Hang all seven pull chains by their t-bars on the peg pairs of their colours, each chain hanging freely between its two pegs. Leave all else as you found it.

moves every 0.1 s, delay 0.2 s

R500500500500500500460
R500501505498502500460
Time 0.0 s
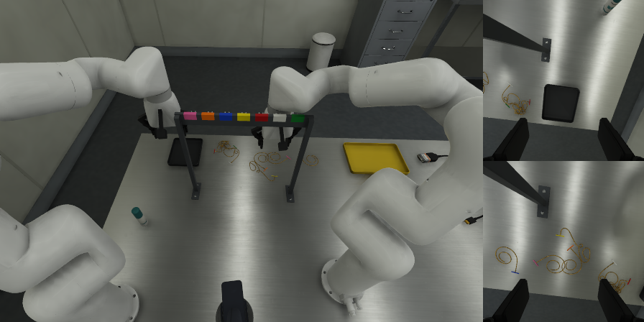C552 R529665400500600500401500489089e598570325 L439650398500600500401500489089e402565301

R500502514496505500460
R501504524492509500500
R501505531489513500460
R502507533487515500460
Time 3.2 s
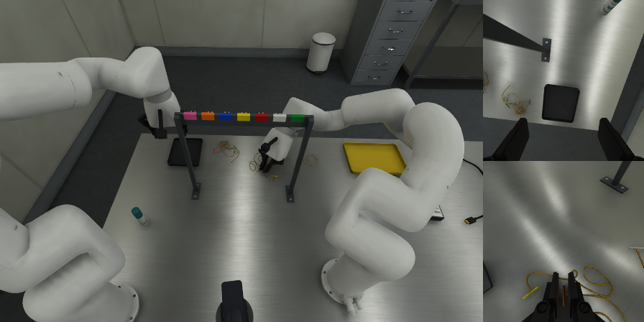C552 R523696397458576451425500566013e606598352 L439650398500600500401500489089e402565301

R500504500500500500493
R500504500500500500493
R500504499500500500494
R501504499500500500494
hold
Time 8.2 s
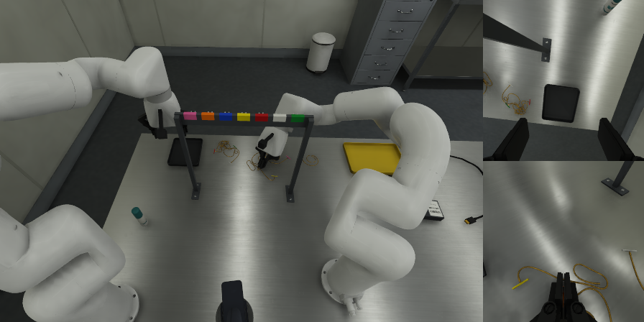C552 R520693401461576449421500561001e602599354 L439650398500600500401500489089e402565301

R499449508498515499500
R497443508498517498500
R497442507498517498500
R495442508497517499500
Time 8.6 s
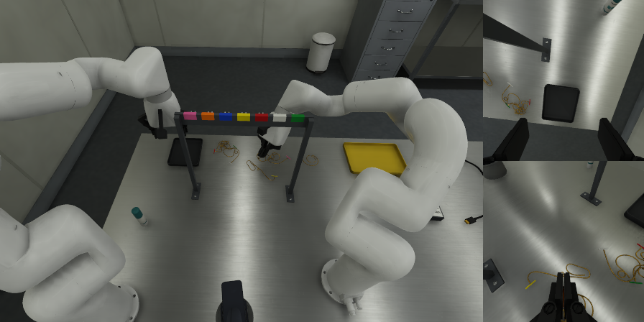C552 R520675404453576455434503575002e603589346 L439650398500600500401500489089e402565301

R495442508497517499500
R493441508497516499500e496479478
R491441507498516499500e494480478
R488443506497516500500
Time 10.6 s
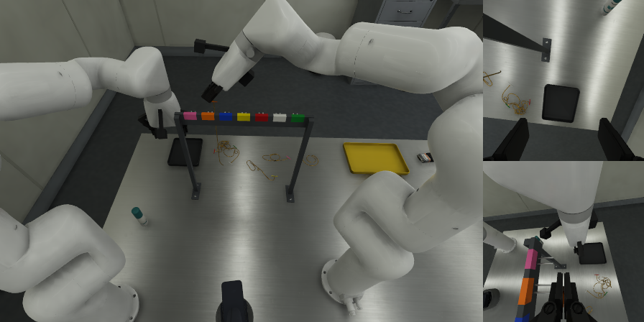C552 R475605390435575491504515599001e580561310 L439650398500600500401500489089e402565301

hold
hold
hold
hold
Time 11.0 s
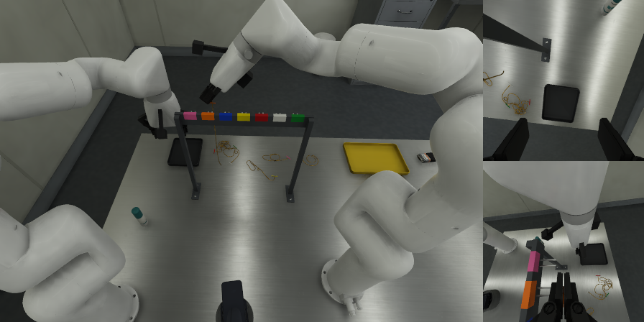C552 R475605390435575491504515599001e580561310 L439650398500600500401500489089e402565301

hold
hold
hold
hold
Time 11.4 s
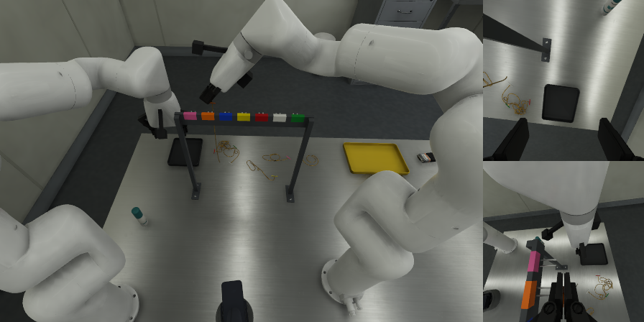C552 R475605390435575491504515599001e580561310 L439650398500600500401500489089e402565301

hold
hold
hold
hold
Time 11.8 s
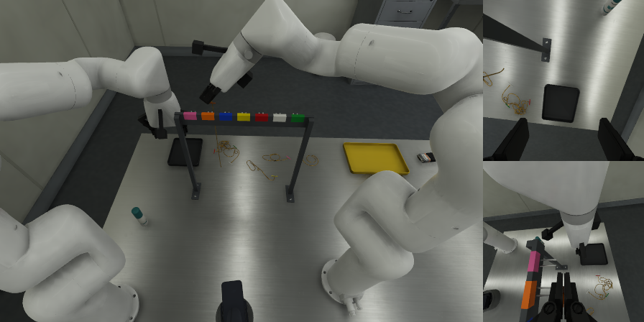C552 R475605390435575491504515599001e580561310 L439650398500600500401500489089e402565301

hold
hold
hold
hold
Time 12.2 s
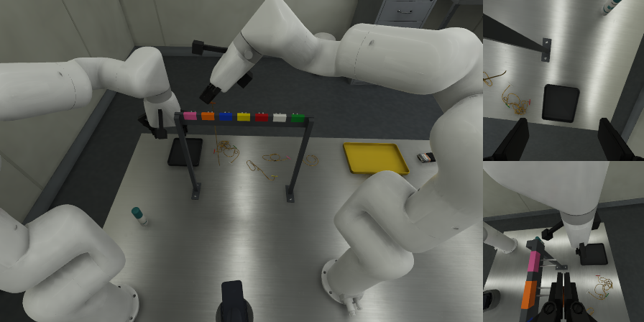C552 R475605390435575491504515599001e580561310 L439650398500600500401500489089e402565301

hold
R499502491
R499504482
R498506479
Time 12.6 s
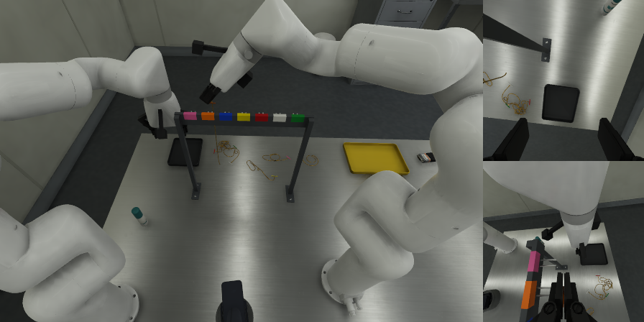C552 R475605389435575491504515599001e581561310 L439650398500600500401500489089e402565301

R499507483
R500507489
R500505495500500500510
R500502500500500500503
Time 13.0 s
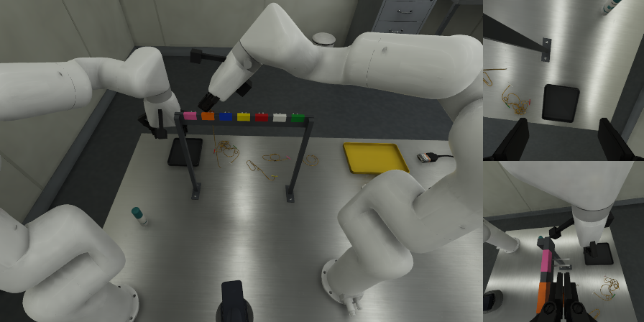C552 R475608382435575491504515599001e588562310 L439650398500600500401500489089e402565301

hold
hold
hold
hold
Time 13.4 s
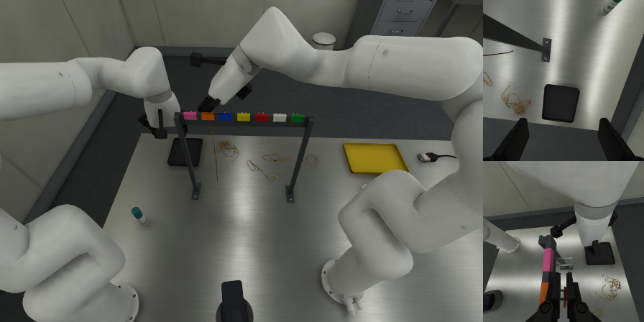C552 R475609382435575491504515599008e588562310 L439650398500600500401500489089e402565301

hold
hold
hold
hold
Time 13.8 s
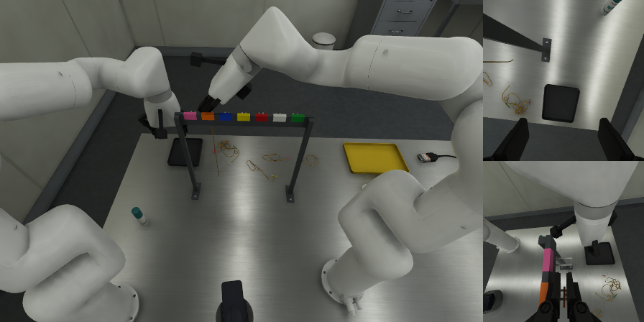C552 R475609382435575491504515599008e588562310 L439650398500600500401500489089e402565301

hold
hold
hold
R500497500 L491503503497497500460
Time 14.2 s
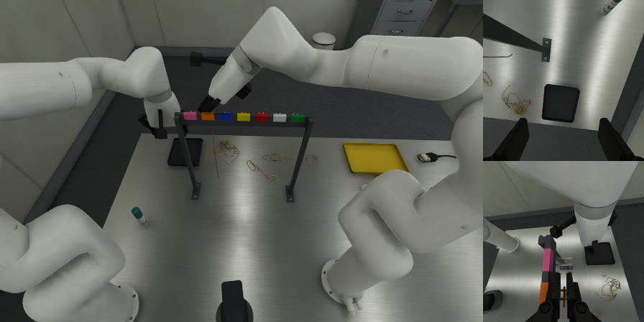C552 R475609382435575491504515599008e588562310 L439650398500600500401500489089e402565301

R502493501 L481506506494494499460
R508491509 L472509513491490498460
R518493519501500500505 L473511518489488497460
R532495525 L480513527488487497460
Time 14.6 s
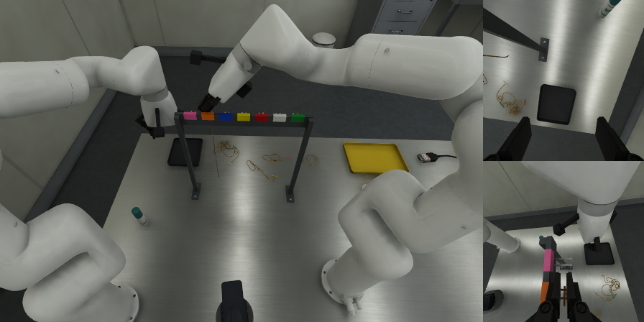C552 R475607383435575491504515599008e588562310 L433652401501600494402500482077e398567306

R543495524501500500500e517504501 L486516533487485497460
R552498520502500500500e525505497 L503516539487485496460
R556499515 L518518540487485495463
R557502509502499499500 L533520535488486495500
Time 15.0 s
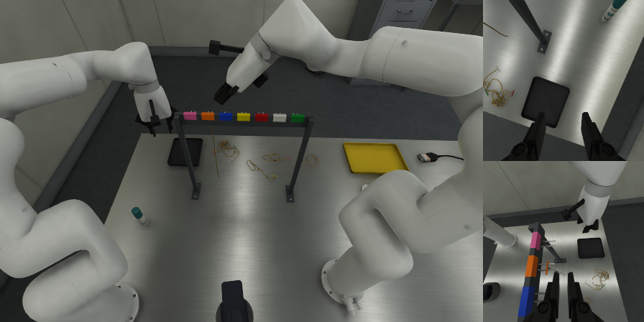C552 R491605392435575493504513599013e594564310 L428657413509597478407501463041e393581325

R559502507502500499500 L543522528488487495500
R559503504502500499500e531511485 L550523516489487494500
R558504503502500499500e528511483 L552524507490487494500
R558504502502499499500e525511483 L551524499491487494500
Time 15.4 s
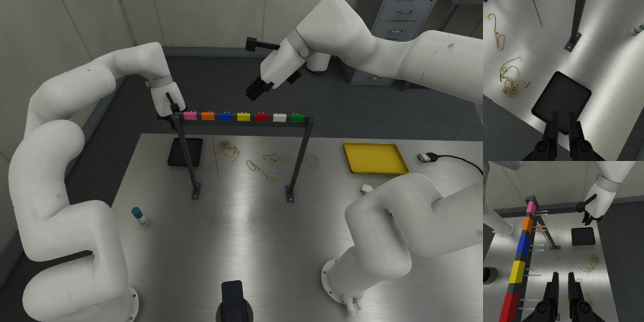C552 R513606395435576495504510599013e607568306 L443665423521591465415500447013e404603343

R559504503502499500500e524512484 L552524493492489493500
R559504502502499500500e521512484 L549526488492489493500
R559504502502500499500e519512484 L546526486493488492500
R559504502502500499500e517511486 L542526484494489493500
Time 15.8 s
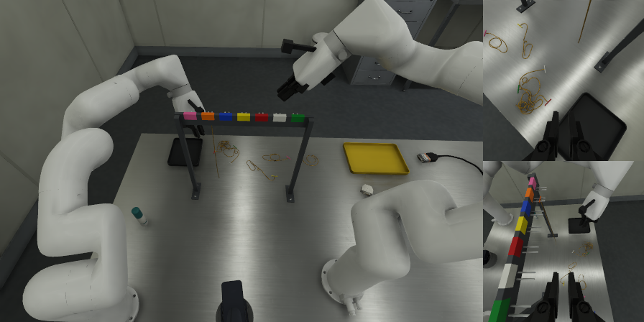C552 R535607396435576498504506600013e617572300 L462675422534585459424499435013e409612347

R559504503502500499500e515511487 L536524485495490493500
R560504503502500500500e513510489 L529519487496492494500
R557503502502499500500 L520514490497494495500
R555502503502500499500 L510507496
